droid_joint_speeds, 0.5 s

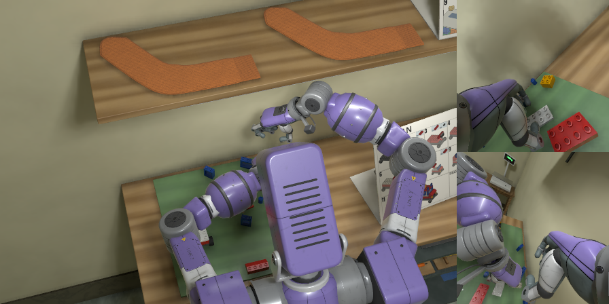R joints 130 41 -84 86 104 -65 -16, 588 -97 1013, 0 0 -100, 50 87 0, 25, tips 17 19 107, 17 75 107, 6 43 74, -10 40 66. L joints 101 12 -83 86 37 -71 61, 583 -85 809, 2 0 -100, -96 29 -2, 25, tips 16 -20 106, 16 -75 107, 6 -44 75, -10 -40 66. Torso joints 348. Base. Camera -371 313 2361, 57 -16 -81, -28 -96 0

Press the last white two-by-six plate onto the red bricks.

[0.00, 0.00, 0.00, 0.00, 0.00, 0.00, 0.00, 0.74, 0.000, 0.000, 0.000, 0.000, 0.000, 0.000, 0.000, 0.000, 0.000, 0.000, 0.000, 0.000, -0.06, 0.00, -0.02, -0.05, -0.04, 0.07, -0.02, 0.75, 0.000, 0.000, 0.000, 0.000, 0.000, 0.000, 0.000, 0.000, 0.000, 0.000, 0.000, 0.000, 0.000, 0.000, 0.000, 0.000]
